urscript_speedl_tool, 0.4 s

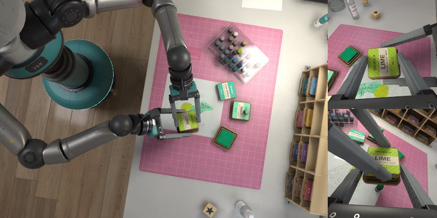R 75 1020 -8, 87 49 3, 18 -27 -95, 74. L 84 995 0, 16 59 -79, -98 1 -19, 64. Camera 1116, 1 100 4, 100 -1 0

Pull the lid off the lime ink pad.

speedl(in_tool([0.000, 0.000, 0.000, 0.00, 0.00, 0.00]), a=5) # right
rq_move(48) # right
speedl(in_tool([0.056, -0.002, -0.071, 0.00, 0.00, 0.00]), a=5) # left
rq_move(80) # left
